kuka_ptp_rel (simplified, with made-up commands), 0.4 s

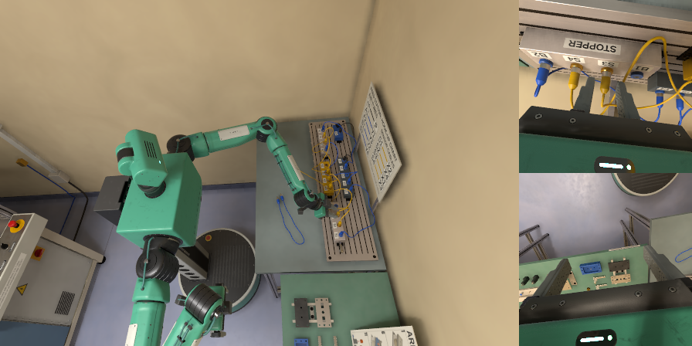R joints 97 91 -62 139 118 -112 54, 299 -387 372, 0 0 -100, 0 100 0, 110. L joints 81 23 -105 88 34 -58 84, 746 61 90, 71 -6 -71, 9 100 0, 32. Torso joints 710. Base. Camera 527 -484 1298, -10 55 -83, 99 0 -12

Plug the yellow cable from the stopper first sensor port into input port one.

R: PTP_REL {A1 -0.12, A2 0.09, A3 -0.12, A4 0.04, A5 -0.19, A6 0.15, A7 -0.13}
L: PTP_REL {A1 5.76, A2 3.84, A3 1.76, A4 10.36, A5 9.93, A6 -7.64, A7 -2.73}
SET_torso({t1 1.0})
